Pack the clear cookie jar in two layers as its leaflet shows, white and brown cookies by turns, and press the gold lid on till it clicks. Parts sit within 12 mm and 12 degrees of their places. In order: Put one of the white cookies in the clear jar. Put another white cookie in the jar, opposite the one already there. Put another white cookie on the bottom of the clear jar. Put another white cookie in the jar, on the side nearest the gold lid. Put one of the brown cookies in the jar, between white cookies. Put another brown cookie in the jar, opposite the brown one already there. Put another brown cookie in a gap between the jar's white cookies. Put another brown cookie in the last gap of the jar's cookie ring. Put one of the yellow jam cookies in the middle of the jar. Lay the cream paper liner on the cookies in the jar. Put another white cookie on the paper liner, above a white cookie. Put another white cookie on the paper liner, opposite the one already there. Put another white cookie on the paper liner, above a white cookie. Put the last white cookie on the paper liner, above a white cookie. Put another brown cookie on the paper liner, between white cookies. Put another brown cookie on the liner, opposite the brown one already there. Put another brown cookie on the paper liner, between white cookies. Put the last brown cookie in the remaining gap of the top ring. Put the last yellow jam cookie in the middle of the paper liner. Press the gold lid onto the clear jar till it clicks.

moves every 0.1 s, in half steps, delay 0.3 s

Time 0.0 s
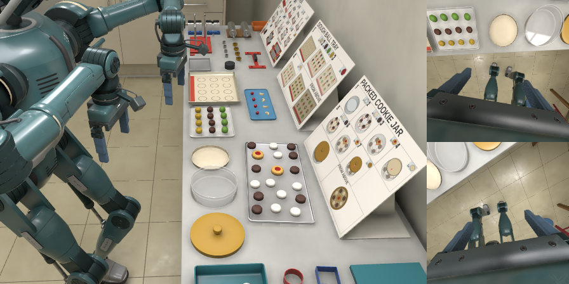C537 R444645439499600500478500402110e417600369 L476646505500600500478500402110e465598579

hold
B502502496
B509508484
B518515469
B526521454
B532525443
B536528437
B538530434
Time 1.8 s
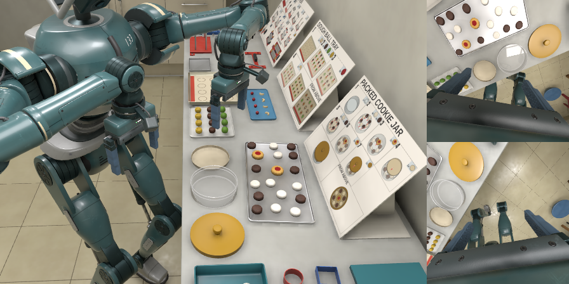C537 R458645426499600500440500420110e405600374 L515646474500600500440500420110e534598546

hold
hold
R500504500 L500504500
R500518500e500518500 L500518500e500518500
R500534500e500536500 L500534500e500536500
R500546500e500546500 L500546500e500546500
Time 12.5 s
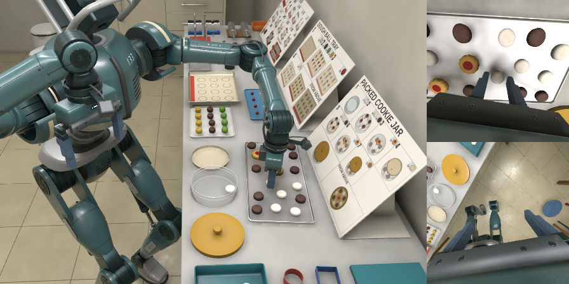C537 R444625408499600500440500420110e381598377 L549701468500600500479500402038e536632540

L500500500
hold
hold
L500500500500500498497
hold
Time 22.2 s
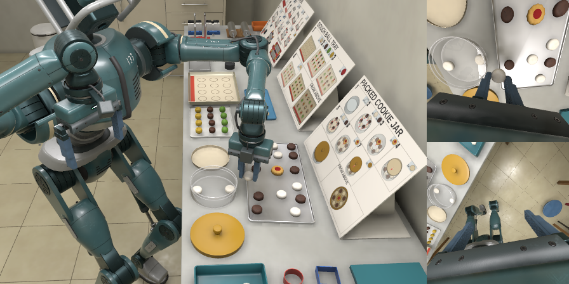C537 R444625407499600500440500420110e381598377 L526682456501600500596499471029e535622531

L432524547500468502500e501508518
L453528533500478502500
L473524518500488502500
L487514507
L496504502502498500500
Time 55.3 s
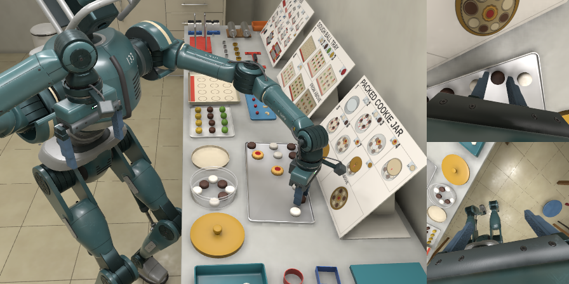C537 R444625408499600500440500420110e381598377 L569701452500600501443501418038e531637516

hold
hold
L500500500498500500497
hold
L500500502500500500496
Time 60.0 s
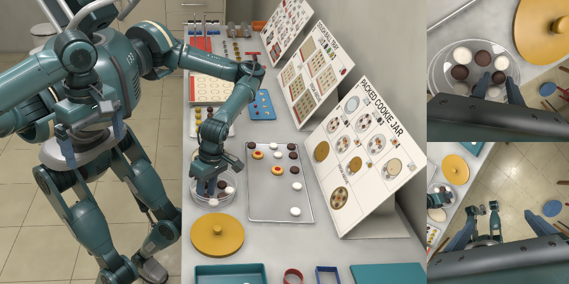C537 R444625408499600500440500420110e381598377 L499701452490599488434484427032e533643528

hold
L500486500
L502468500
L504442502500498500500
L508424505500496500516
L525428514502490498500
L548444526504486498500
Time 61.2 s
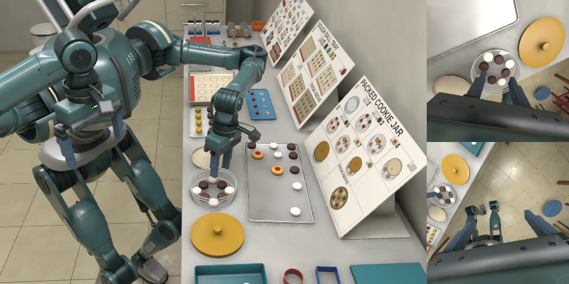C537 R444625408499600500440500420110e381598377 L515681460494599490445488417048e535632538

L591514549508476497500
L589520547508476497500
L589526547508476497500
L579536542506480496500
L569542537504482496500
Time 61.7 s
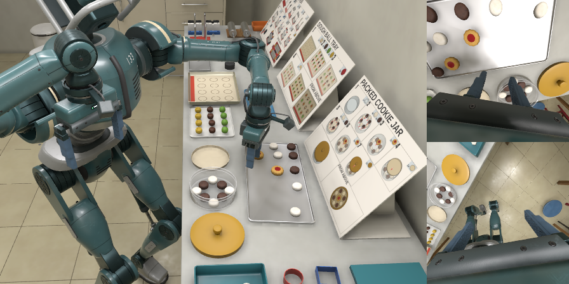C537 R444625408499600500440500420110e381598377 L539684474498600496465495406048e535632550

L550536528504488498500
L529526516502492498500
L512514505
hold
hold
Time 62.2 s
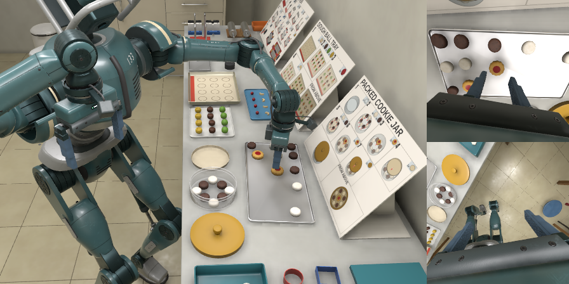C537 R444625408499600500440500420110e381598377 L555693482500600500479500402048e534635554

hold
L500508500502500500500
L500518500
L500530498
L500534498
L500528500
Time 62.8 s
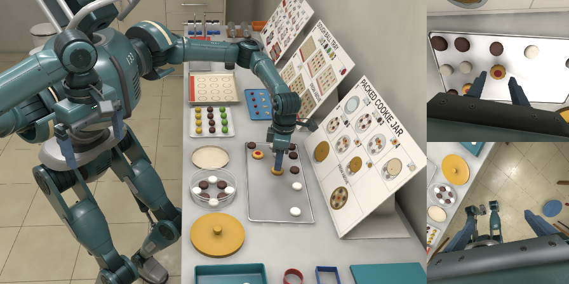C537 R444625408499600500440500420110e381598377 L556696483500600501479501402048e534636553

L500518500
L500508500
hold
L500500500500500500490
hold
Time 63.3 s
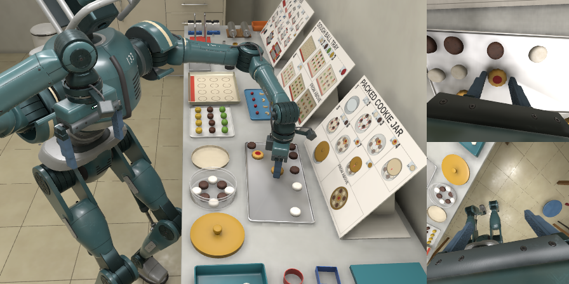C537 R444625408499600500440500420110e381598377 L556702482500600501479501402048e534638553

hold
hold
L500500500500500500497
hold
L500500500500500500496
L500500500500500500509
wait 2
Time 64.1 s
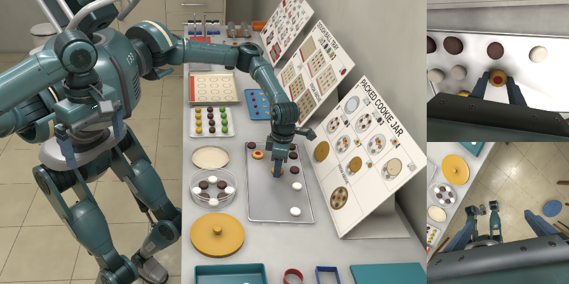C537 R444625408499600500440500420110e381598377 L556702482500600501479501402039e534638553

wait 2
L500482500
L496462500
L479440490500496500500
L459430481500490500500
L434438469500488500500
L413456459500488500500
L403472457500486500500
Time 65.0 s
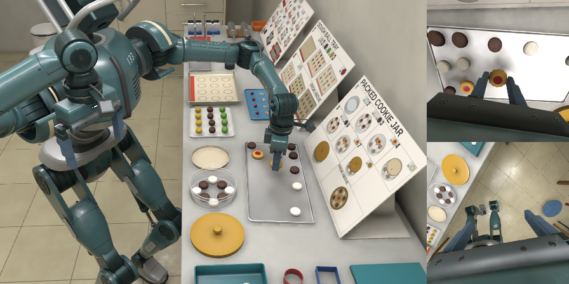C537 R444625408499600500440500420110e381598377 L551690480501600501483501402039e534634553

L401480455500486500500
L399486454500486500500
L399494454500486502500
L403510455500486502500
L413524459500488500500
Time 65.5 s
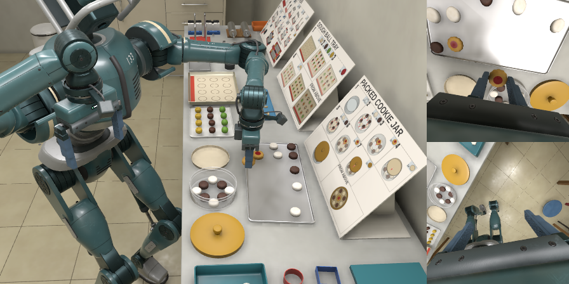C537 R444625408499600500440500420110e381598377 L525682468501600501495501400039e535633542

L436528471500492500500
L463526483500494502500
L486516493
L496506498
hold
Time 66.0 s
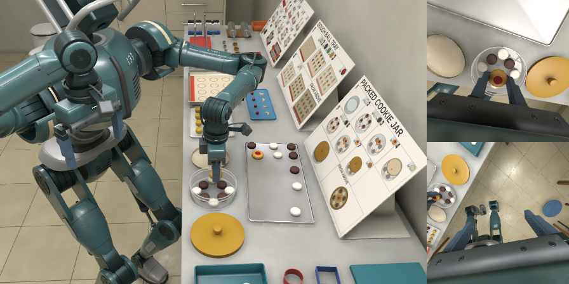C537 R444625407499600500440500420110e381598377 L506687459501600501505501400039e534637527

hold
L502510500
L502522500
L502534500498502498500
L500538500
L500534498
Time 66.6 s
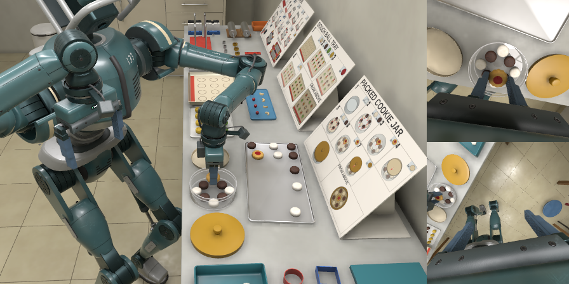C537 R444625408499600500440500420110e381598377 L505689459500600501506501400039e534638527

L500526500
L500512500
hold
hold
L500504500
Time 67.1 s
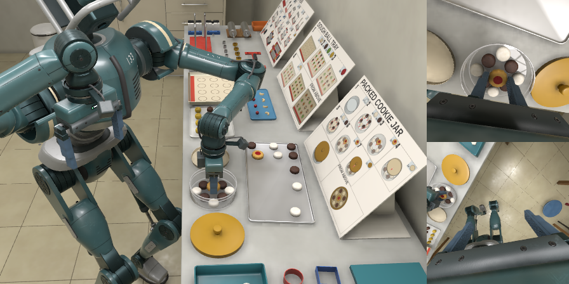C537 R444625407499600500440500420110e381598377 L505698459501600500505500400039e533642528

L500510500502498502500
L500514500
L500514500
L500512502
L500510500500500500510
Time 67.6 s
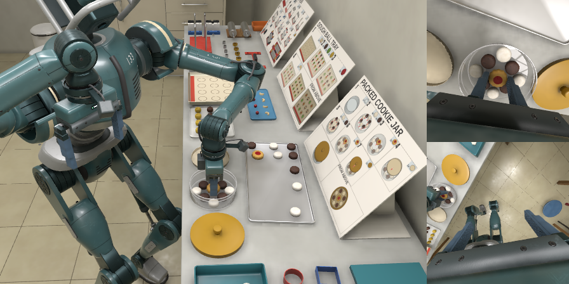C537 R444625408499600500440500420110e381598377 L505700459500600501505501400039e533643527

L500506500
hold
hold
hold
L500500500500500500493
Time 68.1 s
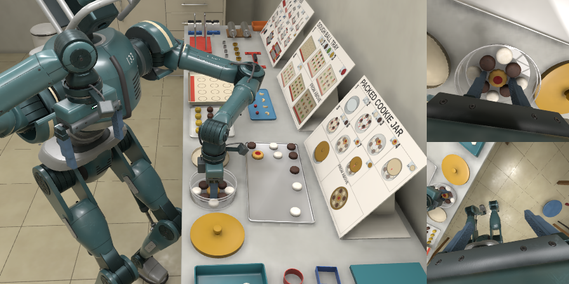C537 R444625408499600500440500420110e381598377 L505702459500600501505501400049e533644528

hold
hold
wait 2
L500486500
L500468500
L502442502
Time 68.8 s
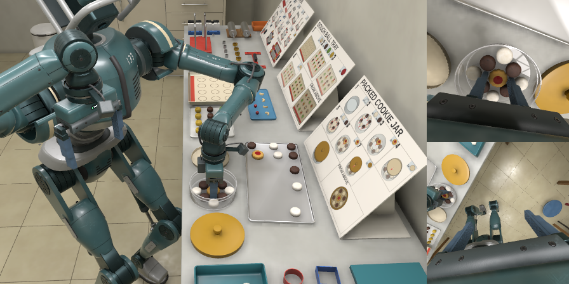C537 R444625408499600500440500420110e381598377 L505702459500600501505501400042e533644528

L502424506500500500540
L509428521500500500540
L517446541500500500540
L525466566500500500534
L532482583
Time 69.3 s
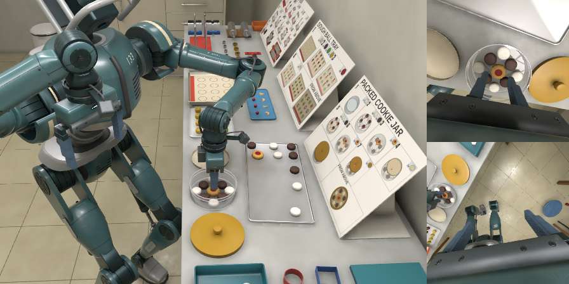C537 R444625407499600500440500420110e381598377 L506688460500600501505501400050e534637529

L534498585
L530512578
L522520556
L512522531
L505514512
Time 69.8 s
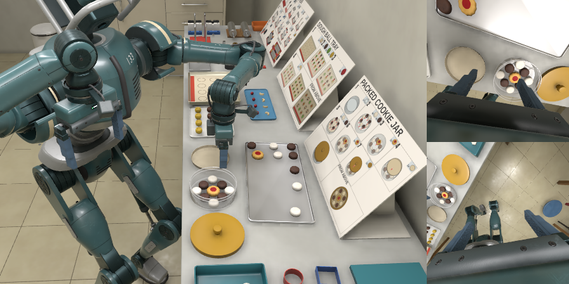C537 R444625408499600500440500420110e381598377 L513682480500600500506500400089e534634553

hold
L500500500
hold
B499500500
B490501500
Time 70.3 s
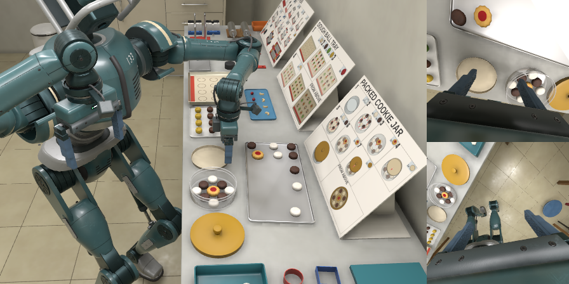C537 R444625408499600500440500420110e381598377 L515686486500600501505501400089e533635558

L500500500 B476504500
B463507500
B459507500
B464506500
B479504500
hold
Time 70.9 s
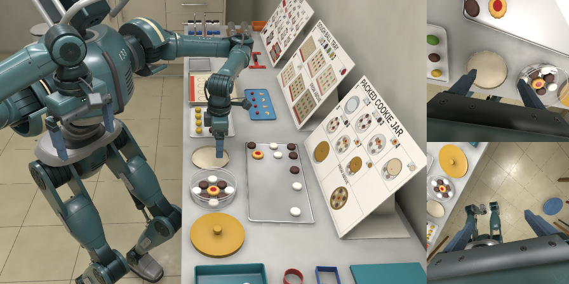C537 R434624418499600500440500420110e372598387 L506686496500600501505501400089e524635568

L504502496500500500500
hold
hold
hold
hold
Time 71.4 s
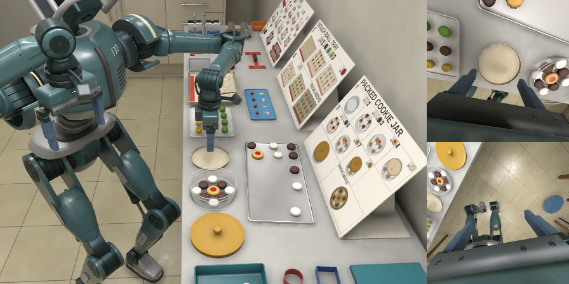C537 R431625421499600500440500420110e368598391 L502686499501600501505501400089e520635572

L500514500
L502528498
L504540498
L504548496
L502552498
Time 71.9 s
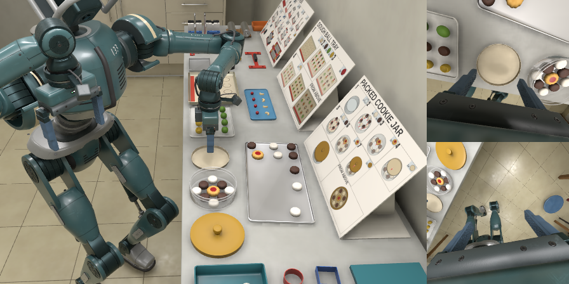C537 R430625422499600500440500420110e368598391 L503689500501600501506501400089e520636572

L500548500
L500540500
L500526500500500500514
L500514500
hold
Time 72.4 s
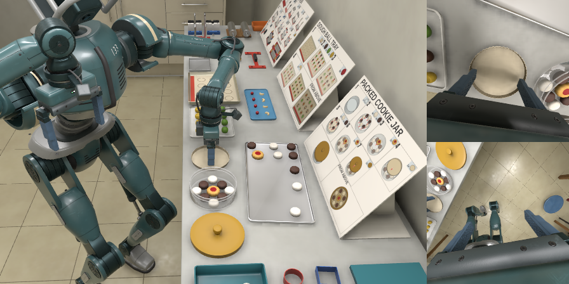C537 R430625422499600500440500420110e368598391 L503701499501600501505501400089e519642572

hold
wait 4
L502500500
hold
hold
hold
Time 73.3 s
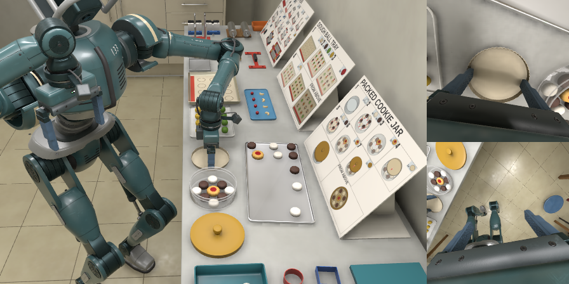C537 R430625422499600500440500420110e368598391 L503703499501600501505501400101e519642572

L500486500
L500466498
L500440496
L503424492
L506428474
L508442452
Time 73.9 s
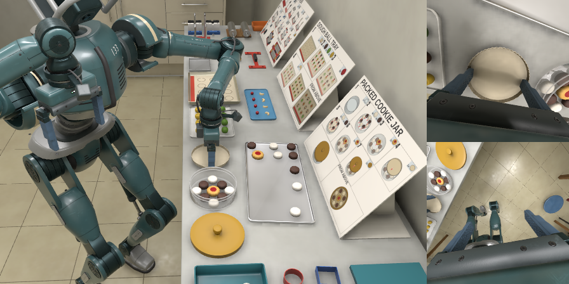C537 R430625422499600500440500420110e368598391 L503698499501600501505501400101e519639571

L511462427
L515476409
L515488403
L515498403
L515514407
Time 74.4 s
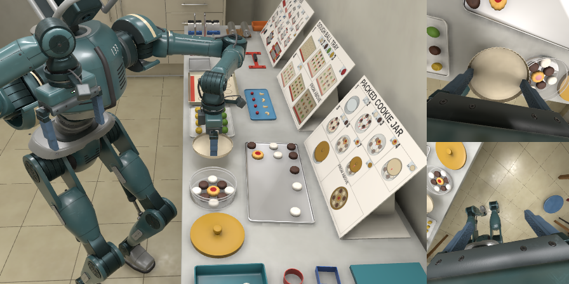C537 R430625422499600500440500420110e368598391 L506682486500600501505501400101e522635555

L514524415
L510528441
L506526466
L503518486
hold
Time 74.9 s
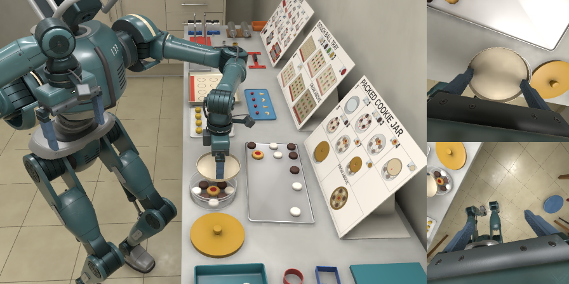C537 R430625422499600500440500420110e368598391 L510684461500600501505501400101e519636534

hold
hold
L488506501
L476514500
L476522498
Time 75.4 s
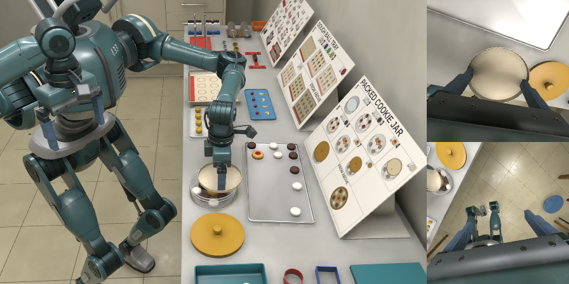C537 R430625422499600500440500420110e368598391 L510687459500600501505501400101e519637532

L482528499500502500500
L490534501
L498536502
L500530500
L500522500
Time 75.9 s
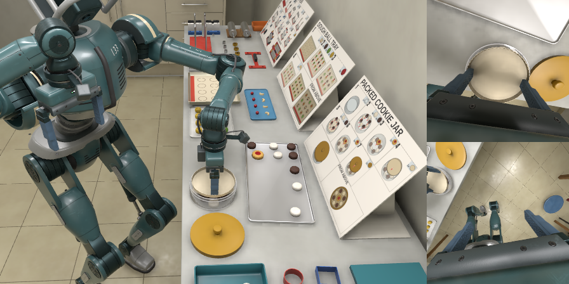C537 R430625422499600500440500420110e368598391 L505694459501600501505501400101e518640532

L500512500
hold
hold
L500498500500500500490
hold
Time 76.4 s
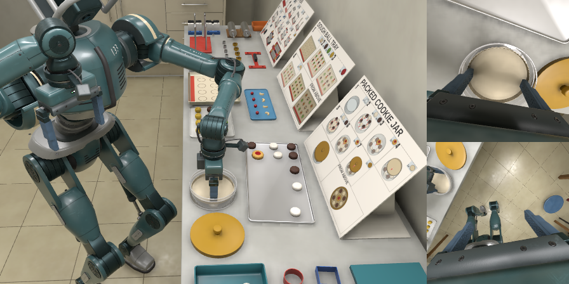C537 R430625422499600500440500420110e368598391 L505699459501600501505501400101e517643532

hold
hold
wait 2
L500486500
L502468500
L506446498
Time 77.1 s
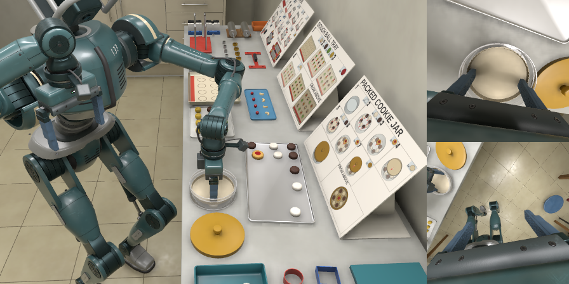C537 R430625422499600500440500420110e368598391 L505698459501600501505501400091e517642532

L516430497500502500460
L538434495500504500460
L565450493500506500460
L585470490500506500460
L593484487500508500464
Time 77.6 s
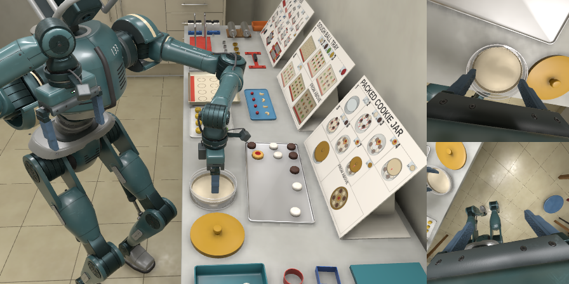C537 R430625422499600500440500420110e368598391 L508686458501600500503500400087e519635532

L599494485500508500500
L601500487500508500500
L593516489500508498500
L585526488500506498500
L559530490500504498500
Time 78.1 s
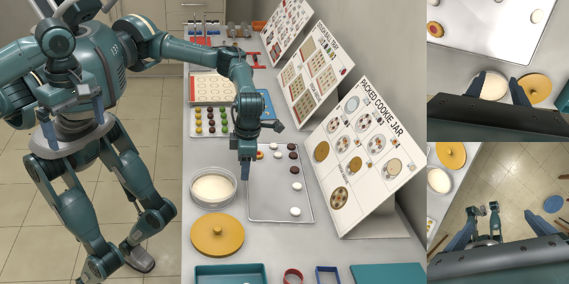C537 R430625422499600500440500420110e368598391 L532679455500600501497501400042e517631527

L534526495
L514516499498502498500
hold
hold
hold
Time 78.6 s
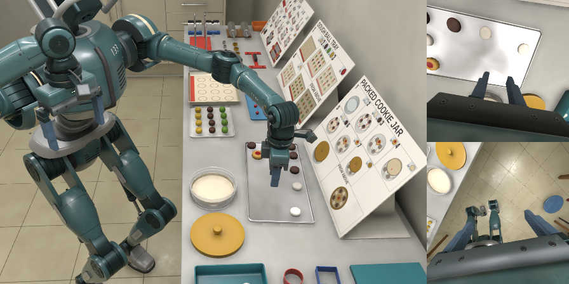C537 R430625422499600500440500420110e368598391 L549685453500600501493501400038e514632520

B505499500
B517497500
B532494500
B541492500
B540493500
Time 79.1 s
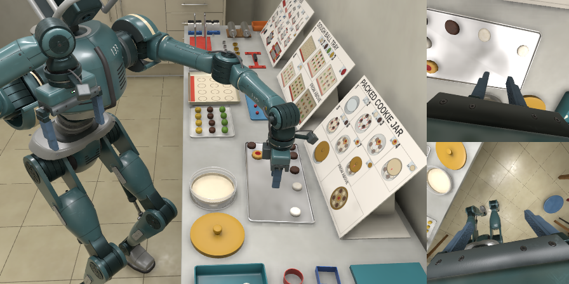C537 R431624421500600500440500420110e370598389 L550685453501600500492500400038e516632518

B528495500
hold
L498496502
hold
hold
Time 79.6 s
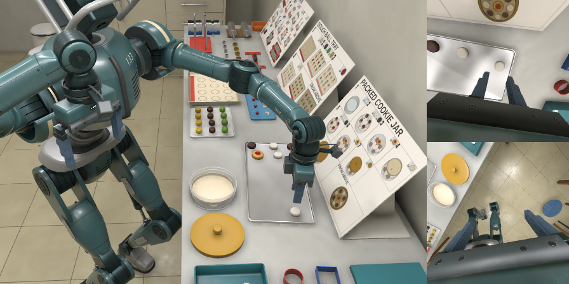C537 R444625407499600500440500420110e381598376 L563686439500600500492500400038e528632505

hold
hold
L500502500
L500512500
L498524498
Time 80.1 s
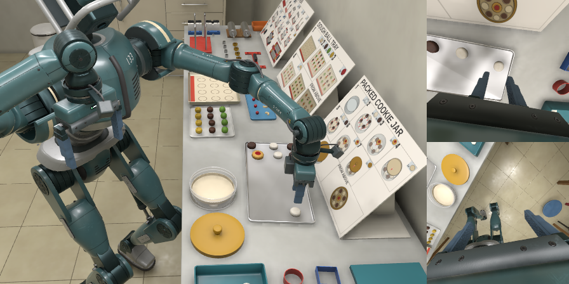C537 R443625408499600500440500420110e381598377 L562686439500600500492500400038e527632506

L498534498
L500542496
L500548498
L500548500
L500536500
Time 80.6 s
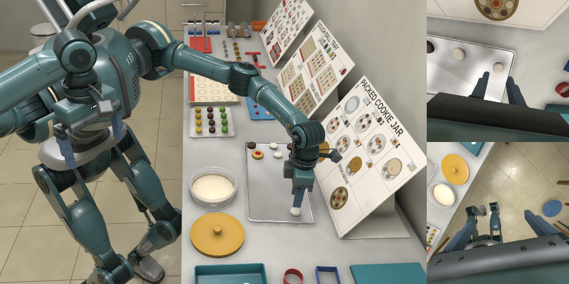C537 R443625408499600500440500420110e381598377 L562692439500600500492500400038e526635505

L500524500
hold
L500504500
L500500500500500500490
hold
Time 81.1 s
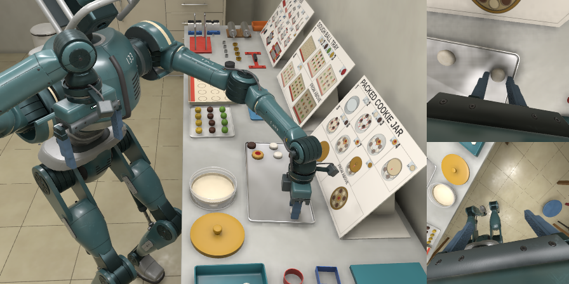C537 R443625408499600500440500420110e381598377 L562701439500600500492500400038e525639504

hold
hold
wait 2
L500484500
L496466500
L480446503500498500500
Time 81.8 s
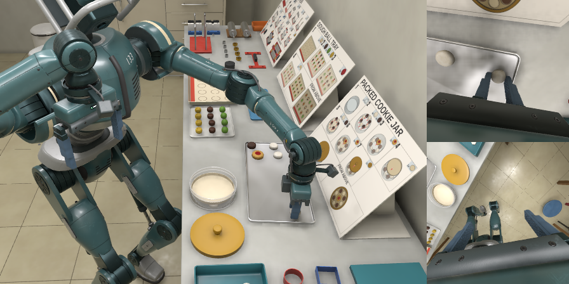C537 R443625408499600500440500420110e381598377 L562702439500600500492500400029e525639504

L460434505502496500500
L435436509502494500500
L417450516500492500500
L408468527500492500500
L407478537500492502500e517510547
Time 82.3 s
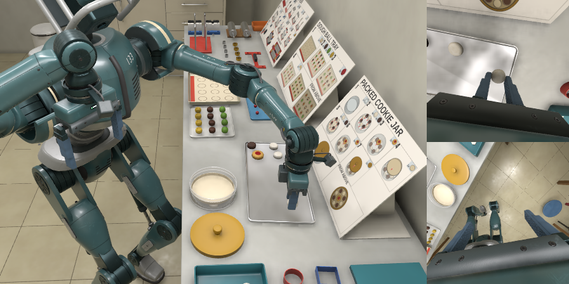C537 R443625408499600500440500420110e381598377 L555689439501600501494501400029e529633510

L408492549502492502500e514512549
L412504556502494502500e512512551
L418514556502494502500e509514547
L426526553502494502500
L445526538500496502500
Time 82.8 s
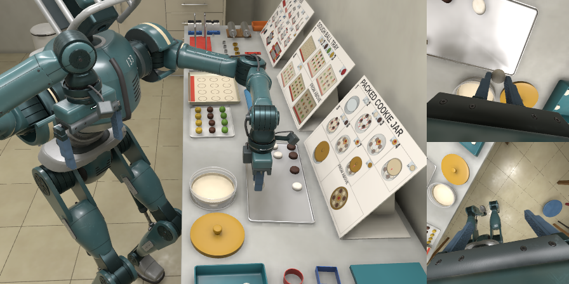C537 R443625408499600500440500420110e381599377 L531682449501600501501501400029e533635524

L464522521500498502500
L483512509
hold
hold
L498518500
